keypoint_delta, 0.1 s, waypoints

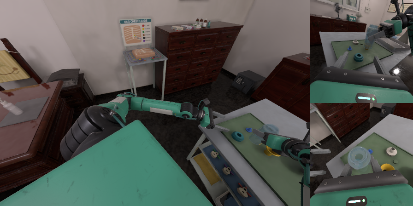R 504 442 240, 19 61 77, 97 1 -25, 51. L 369 468 314, 95 17 -27, -27 -1 -96, 80. Base. Camera 579, 0 71 70, 100 0 0

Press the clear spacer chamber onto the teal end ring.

R490508526505499498486499506 L499500500 B500501500
